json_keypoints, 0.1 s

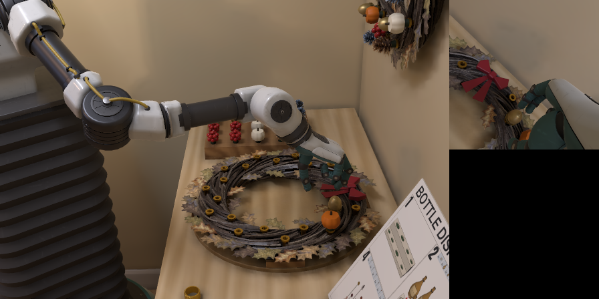R 439 -654 102, 0 -1 -100, 91 -42 1, 46, tips 15 15 124, 24 76 125, 6 77 125, -10 41 62, -22 40 56. Base. Camera -231 -1381 721, 45 76 -47, 84 -54 -6
{"arm": {"points": [438.5, -652.7, 222.5, 408.7, -639.7, 102.3, 468.9, -667.6, 102.6], "thumb": [15.1, 15.3, 124.3], "index": [23.5, 76.2, 124.9], "middle": [6.2, 77.1, 125.2], "ring": [-9.8, 40.8, 61.7], "little": [-21.6, 40.0, 56.1]}, "base": [0.0, 0.0, 0.000]}

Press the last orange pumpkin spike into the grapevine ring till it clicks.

{"arm": {"points": [463.7, -594.0, 221.8, 433.0, -582.8, 101.9, 493.9, -605.4, 101.8], "thumb": [15.1, 17.0, 124.3], "index": [23.5, 77.2, 124.9], "middle": [6.2, 76.8, 125.2], "ring": [-9.9, 40.7, 63.1], "little": [-21.6, 40.0, 58.1]}, "base": [0.1, 0.1, 0.000]}
